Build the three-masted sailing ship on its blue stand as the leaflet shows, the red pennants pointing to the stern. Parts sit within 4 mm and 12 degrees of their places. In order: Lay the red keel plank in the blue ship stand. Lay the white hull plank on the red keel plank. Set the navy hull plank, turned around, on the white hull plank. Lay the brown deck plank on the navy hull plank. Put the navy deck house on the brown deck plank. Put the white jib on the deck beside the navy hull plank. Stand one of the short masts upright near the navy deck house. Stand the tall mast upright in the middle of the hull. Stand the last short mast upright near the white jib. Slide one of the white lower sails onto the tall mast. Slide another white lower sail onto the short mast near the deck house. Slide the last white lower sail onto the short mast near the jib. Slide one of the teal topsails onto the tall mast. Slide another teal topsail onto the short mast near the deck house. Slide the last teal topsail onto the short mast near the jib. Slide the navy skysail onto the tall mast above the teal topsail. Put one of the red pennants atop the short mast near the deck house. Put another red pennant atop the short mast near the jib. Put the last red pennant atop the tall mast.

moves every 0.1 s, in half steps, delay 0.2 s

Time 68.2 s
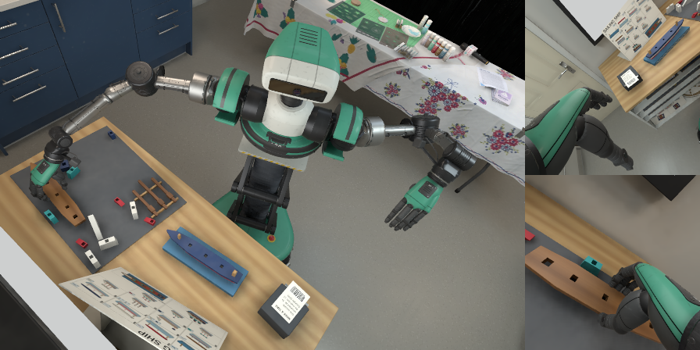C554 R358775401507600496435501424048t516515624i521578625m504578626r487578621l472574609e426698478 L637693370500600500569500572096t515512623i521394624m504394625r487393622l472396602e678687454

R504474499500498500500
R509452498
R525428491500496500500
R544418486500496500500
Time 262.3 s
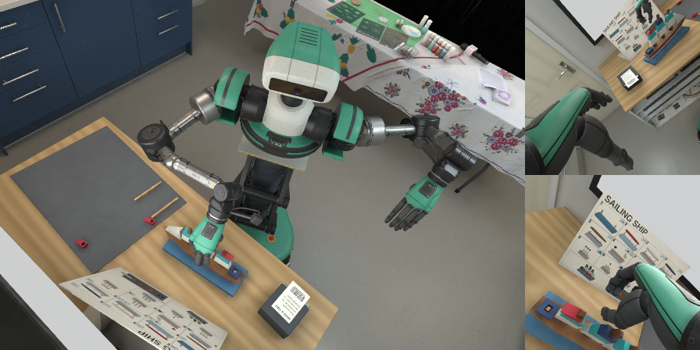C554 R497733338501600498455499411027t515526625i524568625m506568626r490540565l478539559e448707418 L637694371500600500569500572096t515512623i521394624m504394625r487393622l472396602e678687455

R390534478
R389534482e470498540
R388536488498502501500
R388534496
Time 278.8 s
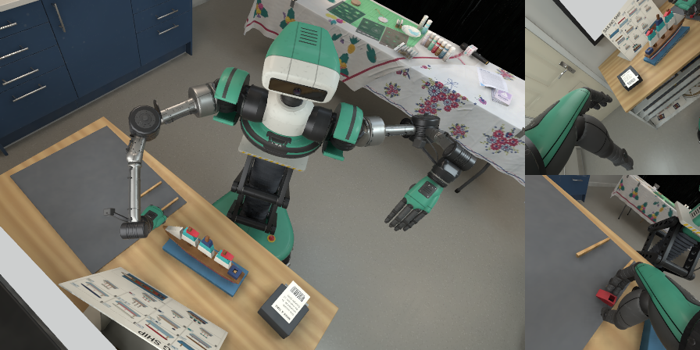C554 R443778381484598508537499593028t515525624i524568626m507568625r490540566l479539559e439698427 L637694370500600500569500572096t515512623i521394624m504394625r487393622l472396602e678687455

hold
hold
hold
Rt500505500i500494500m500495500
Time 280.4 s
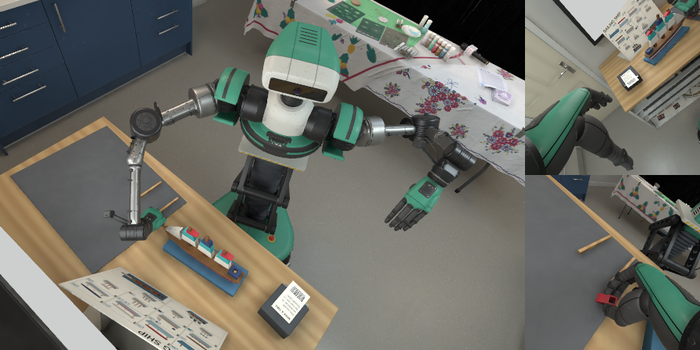C554 R442780380484598508537499593012t515532624i524559625m506560625r490540562l479539556e440699426 L637694370500600500569500572096t515512623i521394624m504394625r487393622l472396602e678687455

R500470502r500500497l500500498
R500476502
Rt501514496r500501498l500501498
hold
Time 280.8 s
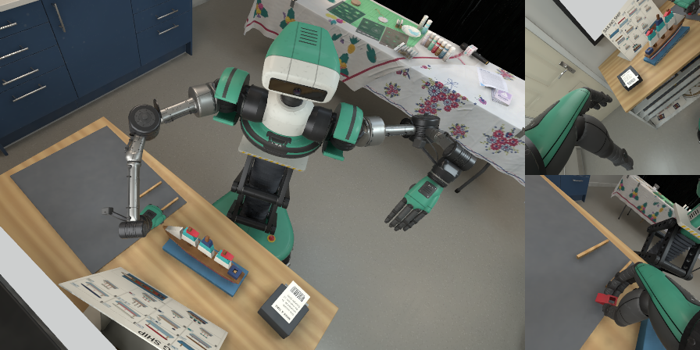C554 R442774381484598507537499593012t515532624i524559625m506560625r491540559l479540553e438697428 L637693371500600500569500572096t515512623i521394624m504394625r487393622l472396602e678687455

hold
Rr499501499l500501499
R502498500500502502500
R506488501501504506500
R510476502499508512500r500501499
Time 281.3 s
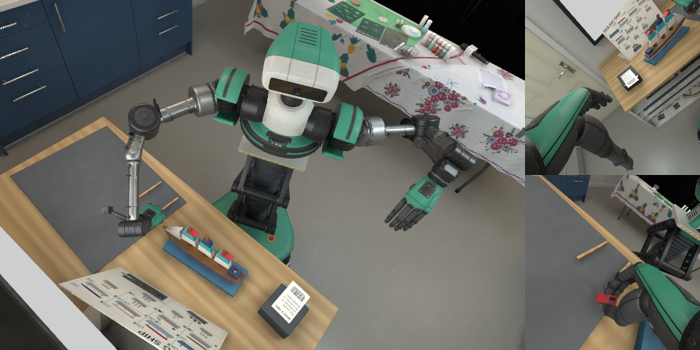C554 R442774381484598508537499593012t515532624i524559625m506560625r490541557l479541552e438697428 L637694370500600500569500572096t515512623i521394624m504394625r487393622l472396602e678687455

R520468503495512521500
R529466507493518529500e493474511
R539468509491522531500e497470505
R541470510489524530500e496476507
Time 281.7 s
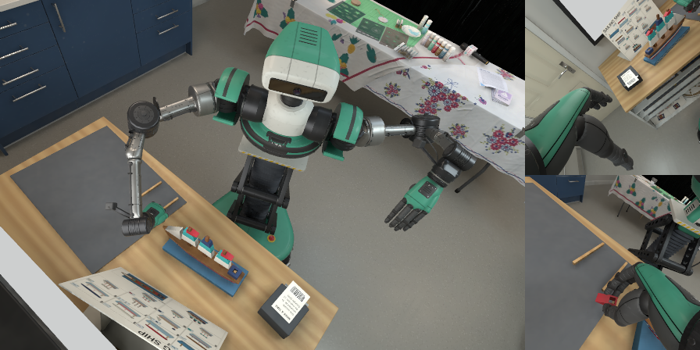C554 R445769381473596507543506590012t515532624i524559625m506560625r490542556l478542551e437693429 L637694370500600500569500572096t515512623i521394624m504394625r487393622l472396602e678687454

R541472508487526528500e496484507
R541476508486526525500e496486507
R539476507484528525500e499482504
R540476505482528523500
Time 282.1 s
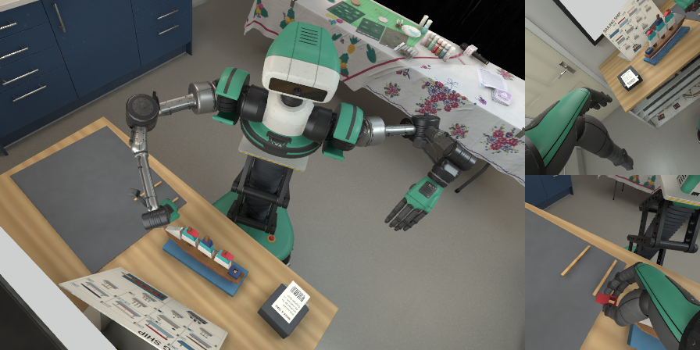C554 R451763382456590505553521582012t515532624i524559625m506560625r490542556l478542551e437690430 L637694370500600500569500572096t515512623i521394624m504394625r487393622l472396602e678687454

R538474505481530520500
R538478505479530518500
R534478502478530515500
R535478500478532513500
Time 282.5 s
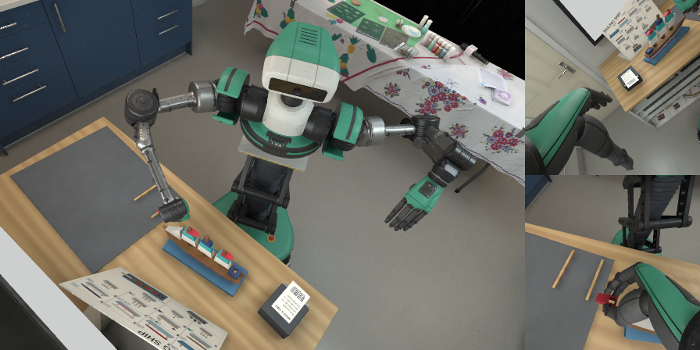C554 R459758383442581505562540567012t515532624i524559625m506560625r490542556l478542551e437686431 L637693370500600500569500572096t515512623i521394624m504394625r487393622l472396602e678687454

R533476500478532513500
R531476499479532511500
R531478497480534508500
R530478495478534505500
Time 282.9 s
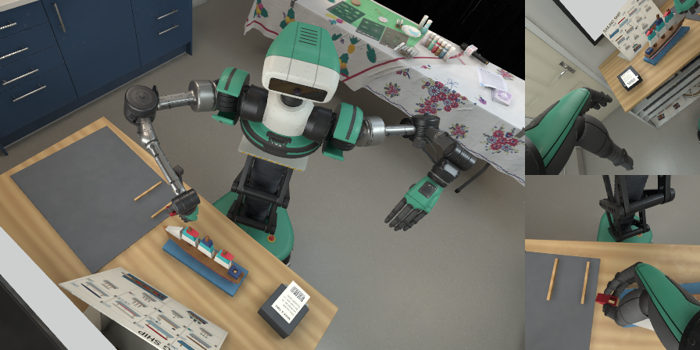C554 R466753383434575506569557544012t515532624i524559625m506560625r490542556l478542551e436684433 L637694370500600500569500572096t515512623i521394624m504394625r487393622l472396602e678687455

R528478494478534505500e501480504
R526476494478534505500
R527476492479534503500
R525478490479534501500
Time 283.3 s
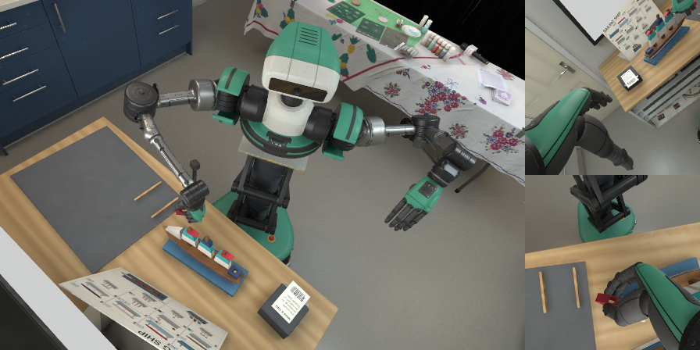C554 R472748382432573511574566514012t515532624i524559625m506560625r490542556l478542551e436680434 L637693370500600500569500572096t515512623i521394624m504394625r487393622l472396602e678687455

R523478489480536499500
R521478489480536497500
R520478486481536495500
R518478486481534495500
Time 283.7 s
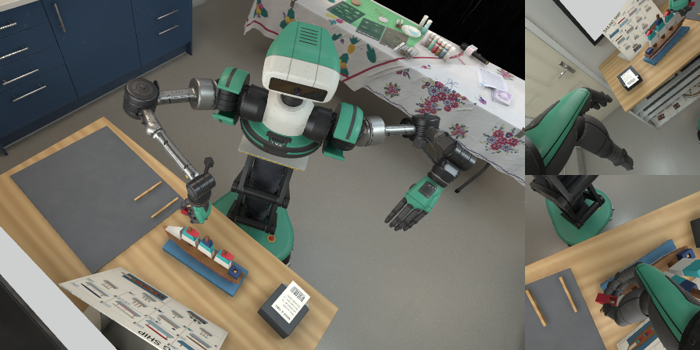C554 R478744380435574517573567485012t515532624i524559625m506560625r490542556l478542551e436678435 L637694370500600500569500572096t515512623i521394624m504394625r487393622l472396602e678687455

R518478486481534493500
R516478485481536493500
R516480483483536492500e498490508
R514480483483536492500e501488506
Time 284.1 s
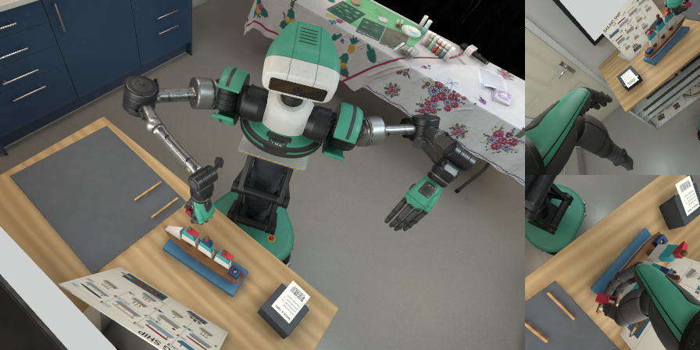C554 R482739378443579522568561459012t515532624i524559625m506560625r490542556l478542551e436677436 L637694370500600500569500572096t515512623i521394624m504394625r487393622l472396602e678687455

R514480483483536492500e498488510
R512480484484536490500i498492497m500494497r500501499
R512478482482534488500
R510482484484534488500
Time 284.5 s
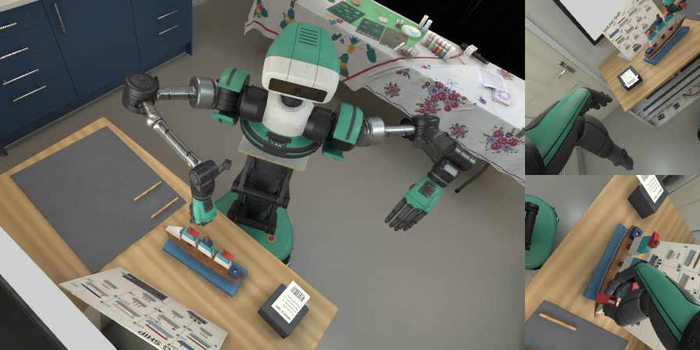C554 R485736375452584525559552438012t515532624i524559625m506560625r490542556l478542551e436675437 L637694370500600500569500572096t515512623i521394624m504394625r487393622l472396602e678687454

R510482482484536488500
R509482481485536486500
R509482481485534486500
R508482483485534484500
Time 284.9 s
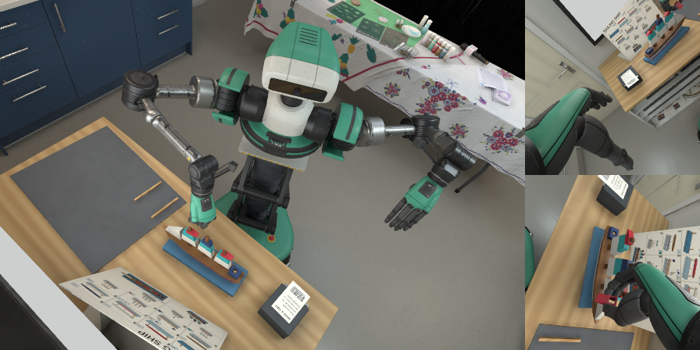C554 R488732371467591525542538418012t515532624i524559625m506560625r490543556l478542551e435675440 L637693371500600500569500572096t515512623i521394624m504394625r487393622l472396602e678687454

R508482483485534484500
R506482483485534484500
R506484483487534485500e498492510
R506484483488534483500e498496508
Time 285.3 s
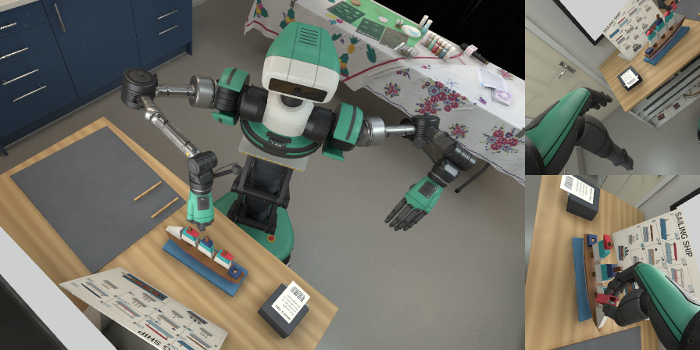C554 R490729367481596522526526407012t515532624i524559625m506560625r490543556l478542551e434675441 L637694370500600500569500572096t515512623i521394624m504394625r487393622l472396602e678687454

R506484483488534483500e496498509
R506486485488534481500
R506486483486534480500
R506488483488534481500
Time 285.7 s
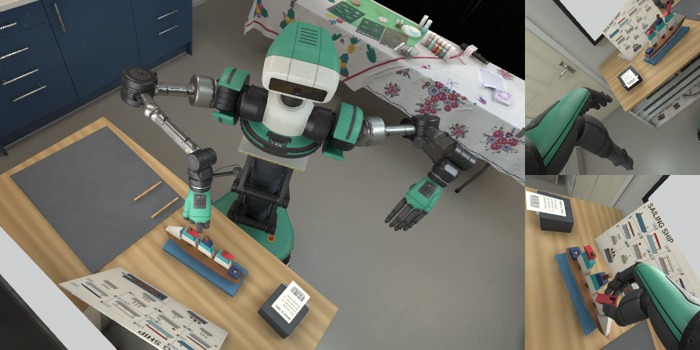C554 R492726363499599514502514401012t515532624i524559625m506560625r490543556l478542551e433675443 L637693370500600500569500572096t515512623i521394624m504394625r487393622l472396602e678687455

R506488483488534481500
R506488483488534481500
R506490485487532478500
R506490485487532478500
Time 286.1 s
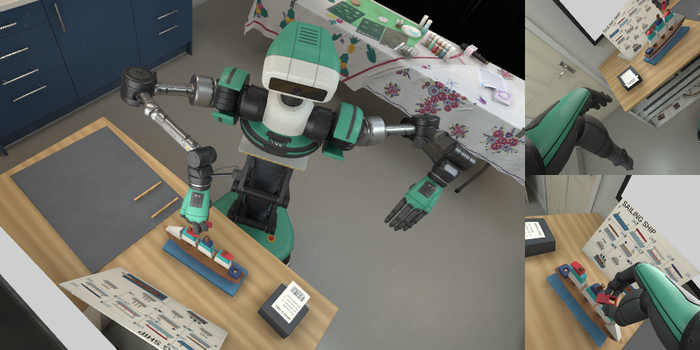C554 R494723359515599504479507402012t515532624i524559625m506560625r490543556l478542551e432676444 L637694370500600500569500572096t515512623i521394624m504394625r487393622l472396602e678687455

R506492483489532479500
R506494483489532479500
R506500485489530479500e502498499
R505506489490528481500
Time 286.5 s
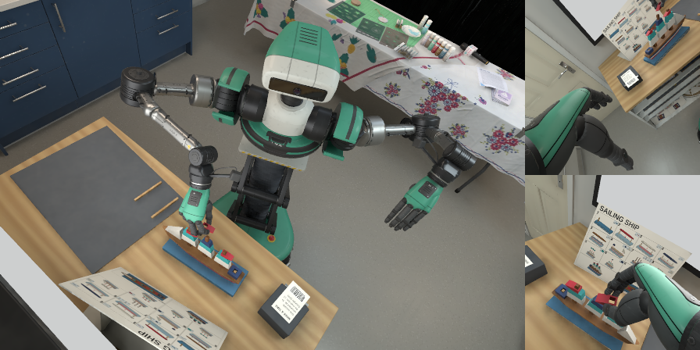C554 R496721355529595490458503409012t515532624i524559625m506560625r490543556l478542551e432677444 L637693371500600500569500572096t515512623i521394624m504394625r487393622l472396602e678687455

R504516493493520488500
R501524496496510493500
R500518498
hold
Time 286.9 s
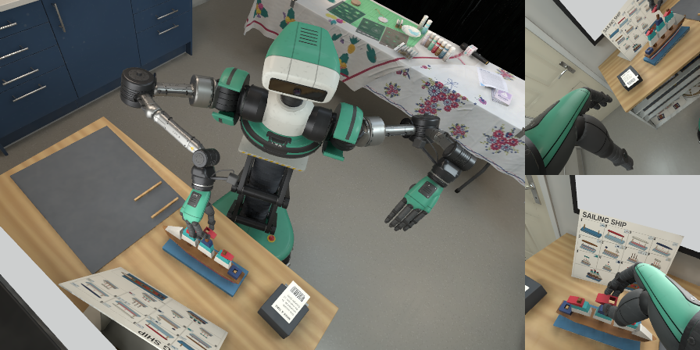C554 R497723352536590478443503418012t515532624i524559625m506560625r490543556l478542551e432678444 L637694371500600500569500572096t515512623i521394624m504394625r487393622l472396602e678687455

hold
hold
R500502498500500498500
R501504496501500494500
R500508498
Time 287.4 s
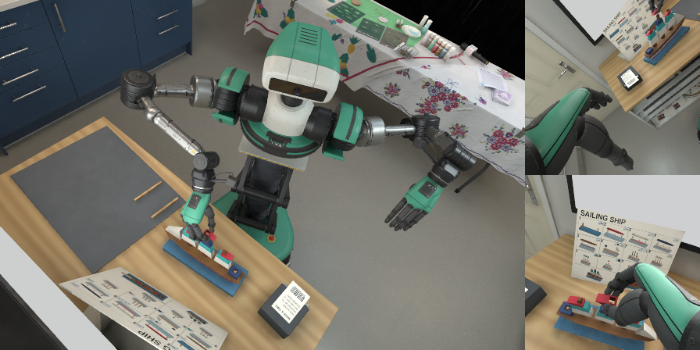C554 R497725352538590477443503418012t515532624i524559625m506560625r490543556l478542551e432679444 L637694371500600500569500572096t515512623i521394624m504394625r487393622l472396602e678687455

R500512500
R500518500
R500520500
R500516500
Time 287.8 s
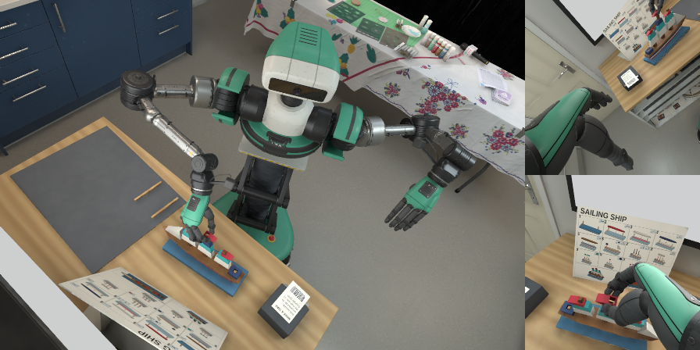C554 R497727351540589478443505418012t515532624i524559625m506560625r490543556l478542551e432679444 L637694370500600500569500572096t515512623i521394624m504394625r487393622l472396602e678687455

hold
hold
hold
R500506500
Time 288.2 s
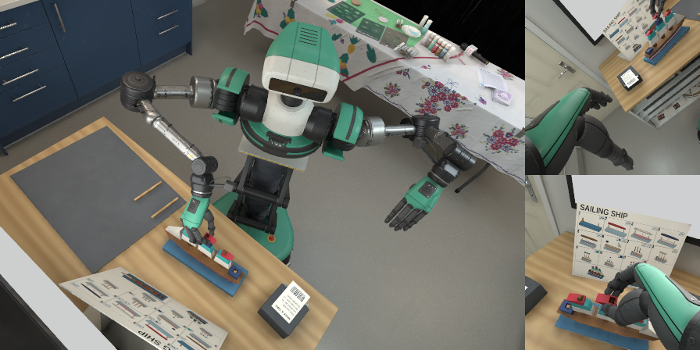C554 R497730351540589478443505418012t515532624i524559625m506560625r490543556l478542551e432681443 L637694370500600500569500572096t515512623i521394624m504394625r487393622l472396602e678687455

R500516500
R500520500
R500518500
R500512500
hold
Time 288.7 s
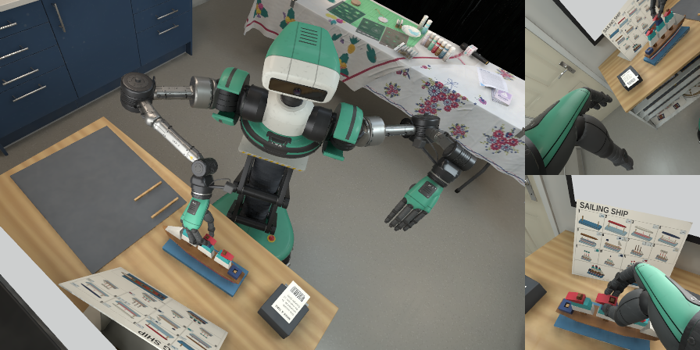C554 R497733351540589478443505418012t515532624i524559625m506560625r490543556l478542551e431682443 L637694370500600500569500572096t515512623i521394624m504394625r487393622l472396602e678687455

hold
hold
Rt501508498i499496499m500497499
Rt501500500i500499500m500499500
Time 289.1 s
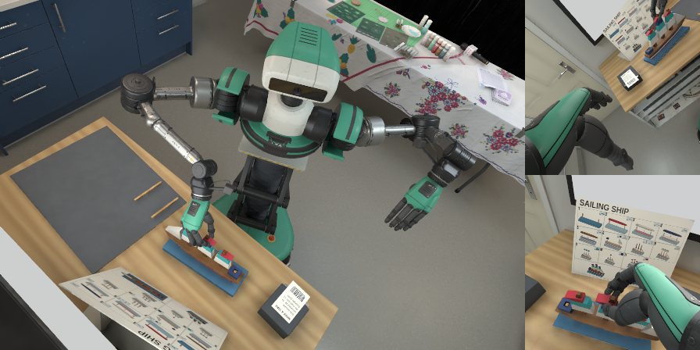C554 R497734351540589478443505418012t515532624i524559625m506560625r490543556l478542551e431682443 L637694371500600500569500572096t515512623i521394624m504394625r487393622l472396602e678687455

Rt500499500i500501500m500501500
Rt500499500i500502500m500502500
Rt500499500i500502500m500503500
Rt500498500i500503500m500503500
Rt500492500i500509500m500508500r500499504l500499501
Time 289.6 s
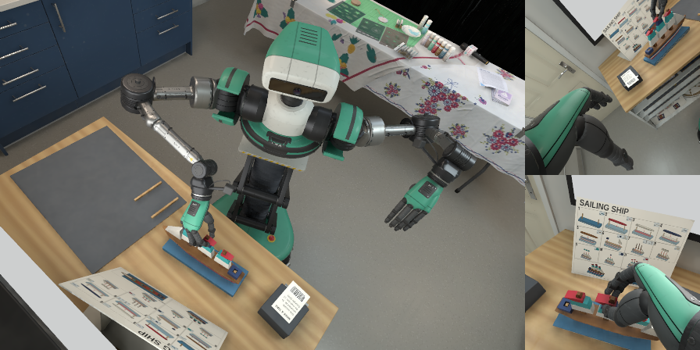C554 R497734351540589478443505418017t515530625i524561625m506562625r490543556l478542551e431682443 L637694370500600500569500572096t515512623i521394624m504394625r487393622l472396602e678687455

Rt500487500i500514500m500513500l500498505
Rt500484500i500517500m500516500r500498507l500499504
Rt500483500i500518500m500517500l500499503
Rt500482500i500518500m500518500r500501503l500500502
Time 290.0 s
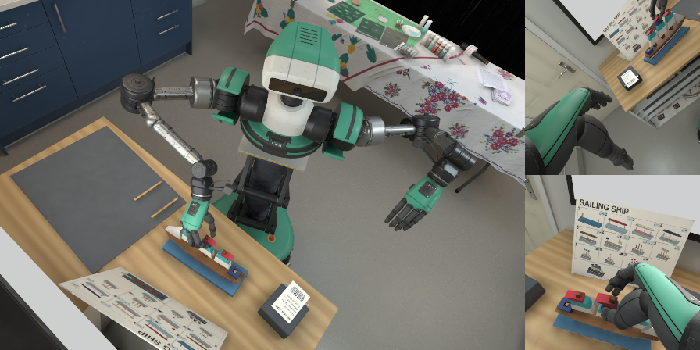C554 R497734351540589478443505418032t515523625i524570625m506570625r490542559l478540553e431682443 L637694370500600500569500572096t515512623i521394624m504394625r487393622l472396602e678687455

Rt500482500i500518500m500518500r500500502
Rt500482499i500517499m500517500r500500502l501500502
Rt500487498i500512498m500513500r500499502
Rl500500502
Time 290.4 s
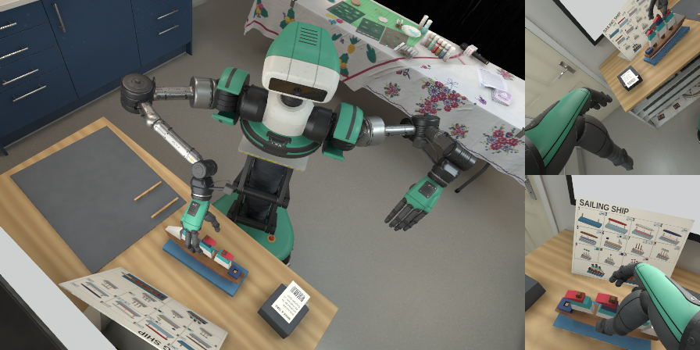C554 R497734351540589478443505418078t515500625i524594626m506593625r490541564l478540557e431682443 L637694370500600500569500572096t515512623i521394624m504394625r487393622l472396602e678687455

Rl500500502
Ri500501500
hold
R501490504
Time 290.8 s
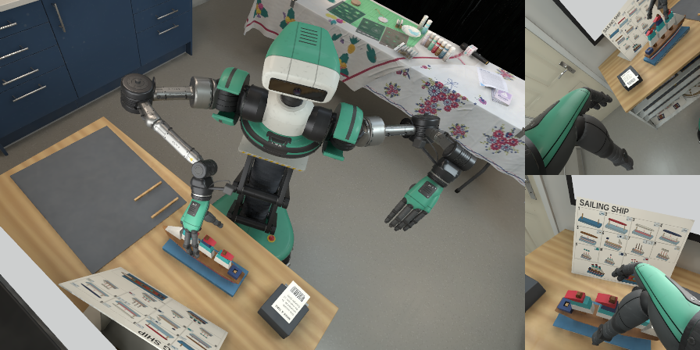C554 R497734351540589478443505418096t515488623i524606624m507606626r490540566l478540559e431682443 L637694370500600500569500572096t515512623i521394624m504394625r487393622l472396602e678687455

R504474511
R510452519502500500500
R516434528e501472513
R517420533e503466515
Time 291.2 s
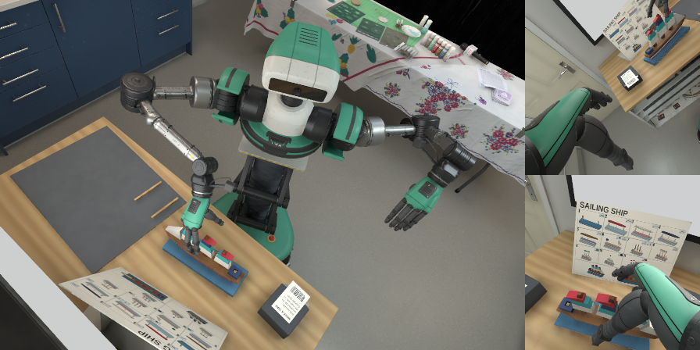C554 R498729353540589478443505418096t515487623i524606624m507606626r490540566l478540560e431681444 L637694370500600500569500572096t515512623i521394624m504394625r487393622l472396602e678687454

R518414537
R518414535
R517422533
R514436526
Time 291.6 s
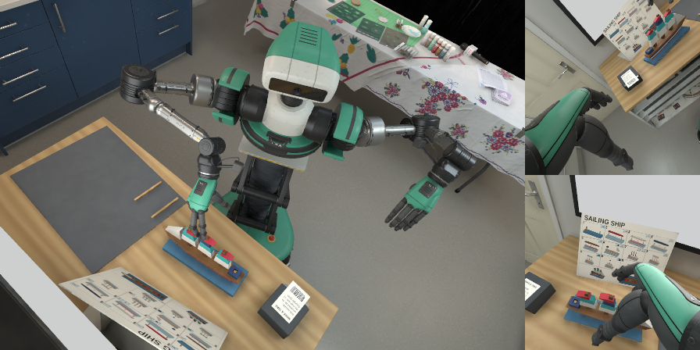C554 R502712360539589478443505418096t515487623i524606624m507606626r490540566l478540560e432675447 L637693371500600500569500572096t515512623i521394624m504394625r487393622l472396602e678687455

R512452519
R507470512
hold
R500498502
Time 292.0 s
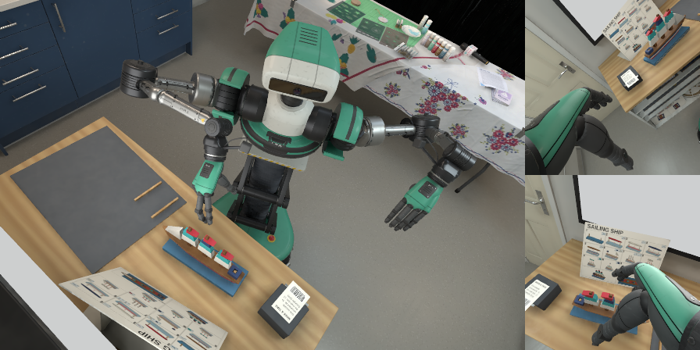C554 R504701364539589478443505418096t515487623i524606624m507606626r490540566l478540560e433671448 L637694370500600500569500572096t515512623i521394624m504394625r487393622l472396602e678687455

hold
hold
hold
hold
